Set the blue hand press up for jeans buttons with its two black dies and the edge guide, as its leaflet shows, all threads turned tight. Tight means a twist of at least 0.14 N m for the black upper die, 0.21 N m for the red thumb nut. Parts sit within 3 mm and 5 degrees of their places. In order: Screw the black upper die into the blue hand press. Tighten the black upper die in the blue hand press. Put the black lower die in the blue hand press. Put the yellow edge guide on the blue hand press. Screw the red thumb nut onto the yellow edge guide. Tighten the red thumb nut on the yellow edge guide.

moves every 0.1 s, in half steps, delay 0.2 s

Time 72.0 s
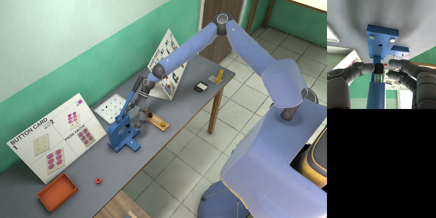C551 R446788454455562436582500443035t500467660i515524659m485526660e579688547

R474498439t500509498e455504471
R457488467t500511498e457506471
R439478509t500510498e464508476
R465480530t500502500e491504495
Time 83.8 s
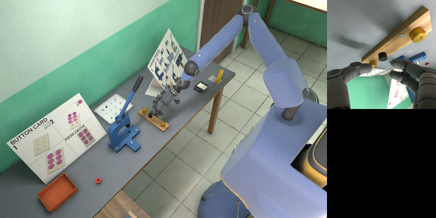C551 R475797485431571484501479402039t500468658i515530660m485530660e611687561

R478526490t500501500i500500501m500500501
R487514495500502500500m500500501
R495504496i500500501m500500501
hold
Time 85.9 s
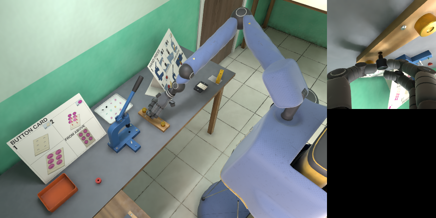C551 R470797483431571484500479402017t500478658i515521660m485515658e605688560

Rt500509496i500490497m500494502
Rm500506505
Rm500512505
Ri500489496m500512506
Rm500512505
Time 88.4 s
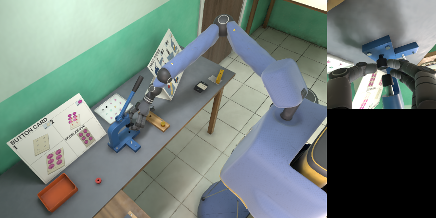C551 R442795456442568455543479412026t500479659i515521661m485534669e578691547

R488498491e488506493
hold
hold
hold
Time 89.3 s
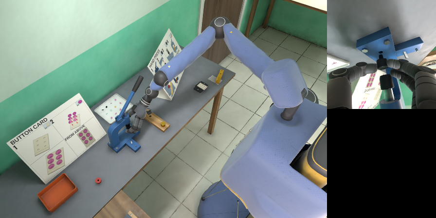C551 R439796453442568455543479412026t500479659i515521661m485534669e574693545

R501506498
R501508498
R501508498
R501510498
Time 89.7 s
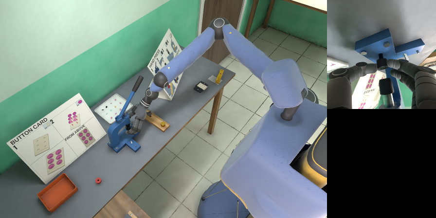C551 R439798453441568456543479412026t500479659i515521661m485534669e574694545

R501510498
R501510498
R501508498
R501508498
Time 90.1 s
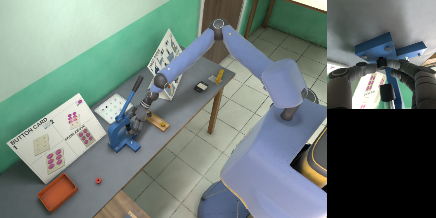C551 R439801453442568456543479412026t500479659i515521661m485534669e573696545

R499506497
hold
R501498498
hold
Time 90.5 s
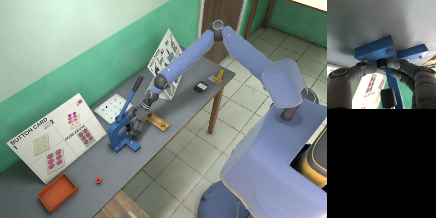C551 R440802453442568456543479412026t500479659i515522660m485534669e573697545

hold
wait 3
Rt500504497i500494498m500502501
Rt500499500i500499500m500501500
R504498501t500498500i500501500m500501502
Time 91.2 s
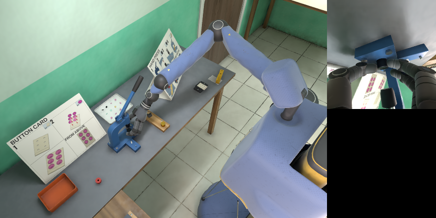C551 R440802453442568456543479412026t500479659i515521661m485534669e573697545

R509498505t500497500i500503500m500502505
R522492515t500496500i500504500m500501506
R541484528t500490500i500510500m500504506
R563474543501496498500t500489501i500510500m500505503e563474532
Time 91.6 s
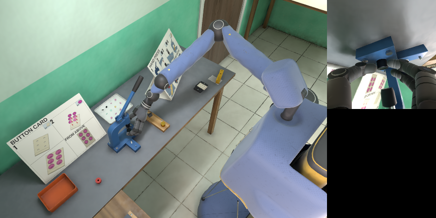C551 R441802454441568456543479412031t500477659i515523661m485537672e576697547

R579468553503494497500t500491500i500508499m500504498
R584470557507490494500m500501494
R586474555508488490500m500502493e575454523
R586476555509486488500m500500493e569448515
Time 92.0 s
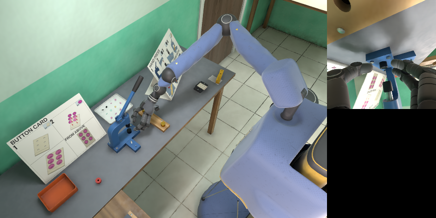C551 R456797464443569456545481413048t500466659i515533660m485541675e592689554

R590478557509484486500m500498492e572448514
R590478557509484486500t500500501m500495493e571454511
R590478557511484487500m500494493e566452505
R587482558511484487500t500500501e563452502
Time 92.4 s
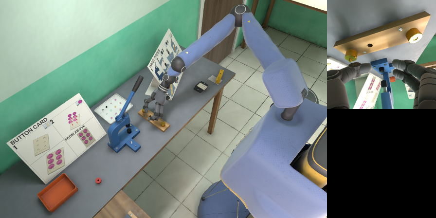C551 R475792477453576455552483416049t500465659i515534660m485539665e608678558

R587484558511484487500e562454500
R585486559513486488500t500500499e558458498
R586490562513486488500e557458496
R585492564512484490500e561482503
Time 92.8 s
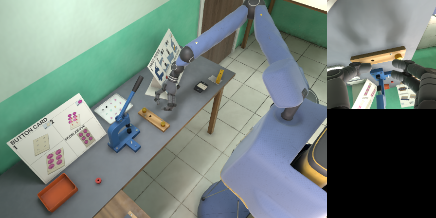C551 R494789491464583457559485421047t500465660i515534660m485534660e623668558

R586496568512484490500e564502511
R583500569512484490500e561514514
R581502569512486490500e556512510
R579506568512486490500e551506506
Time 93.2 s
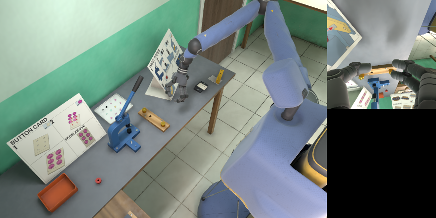C551 R513788505473588461567488426046t500465659i515534660m485534660e638667560

R579506568514486490500e550516508
R579506570514486490500e548518507
R580506572514486490500e548526509
R580504572514486490500e549516505
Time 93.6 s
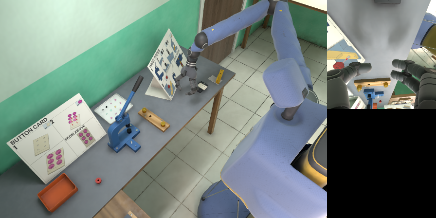C551 R531790521482592467573490432046t500465659i515534660m485534660e652670562

R581502570514486492500e550518504
R581498570515486493500e554520503
R581498570515486493500
R581496570514486492500
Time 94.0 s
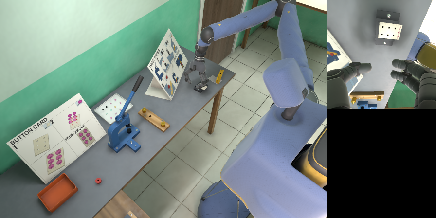C551 R549791537489596474579493440046t500465659i515534660m485534660e665675563

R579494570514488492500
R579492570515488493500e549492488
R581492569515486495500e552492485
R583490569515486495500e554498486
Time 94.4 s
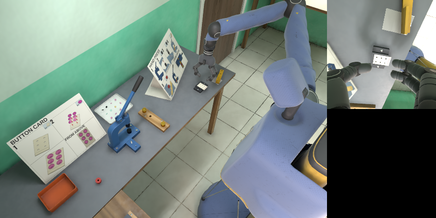C551 R566791553494598482585495447046t500465659i515534660m485534660e678674561

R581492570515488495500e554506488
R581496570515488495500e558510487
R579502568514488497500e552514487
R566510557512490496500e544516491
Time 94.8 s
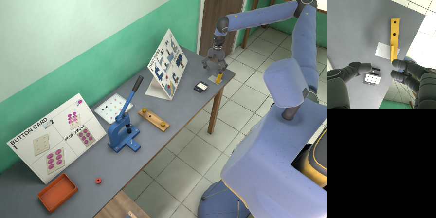C551 R584790569497600491589498455046t500465659i515534660m485534660e692675558

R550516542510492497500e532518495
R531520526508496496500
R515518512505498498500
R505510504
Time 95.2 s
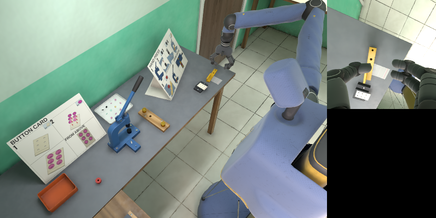C551 R597793580499600498592500461046t500465659i515534660m485534660e699679556

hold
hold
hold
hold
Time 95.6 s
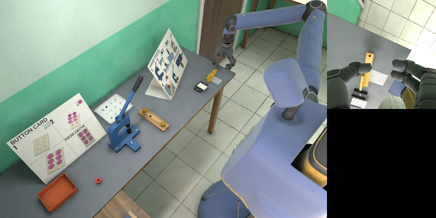C551 R599795582500600499592500462046t500465659i515534660m485534660e700679556

hold
R499496497
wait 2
R478504501500508500500t500503500i500497500m500497500
R458514504500516500500t500501500i500499500m500499500
R445534505500520500500t500504499i500496499m500496499
R447552504500520500500t500502500i500499500m500499500
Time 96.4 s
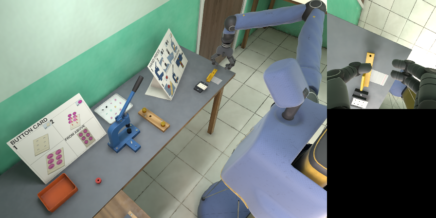C551 R595796582500600499591500458044t500466659i515533660m485533660e694679558

R468554501502512501500t500505498i500497499m500497499
R488546498t500500501i500499500m500499500e492546516
R501530496501502503500t500499500e507546511
R503518497i500500501m500500501
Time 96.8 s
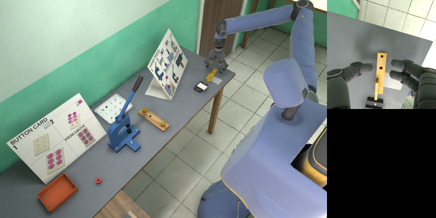C551 R587807583501600500586499448038t500470658i515531659m485530659e686684562

hold
hold
hold
hold
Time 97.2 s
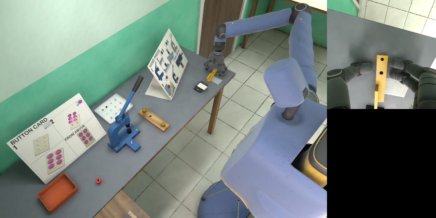C551 R587811583500600500585500448040t500468658i515530660m485530660e686687563

R501498498t500505500i500496500m500496500
Rt500513500i500488500m500488500
Ri500488500m500488500
Rt500509500i500488500m500488500
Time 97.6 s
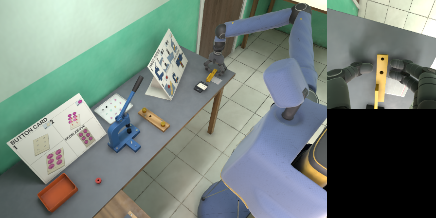C551 R587811583500600500585500448032t500472658i515527660m485527660e686687563

Rt500495500i500500499m500500499
Rt500499498i500497498m500497498
Rt500505495i500494496m500494496
Rt500511494i500492496m500491496
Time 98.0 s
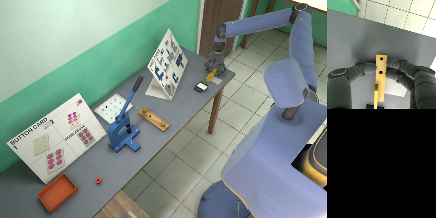C551 R587811583500600500585500448024t500475659i515521660m485521660e686687563

Rt500510495
R499490497t500512495i500491497m500490496
R499482497
R501470498m500490496
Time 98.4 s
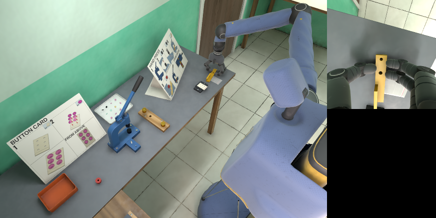C551 R587811583500600500585500448020t500477657i515519659m485520659e686687563

R501464496i500490496m500490496
R500460496
R499460497
R501468498
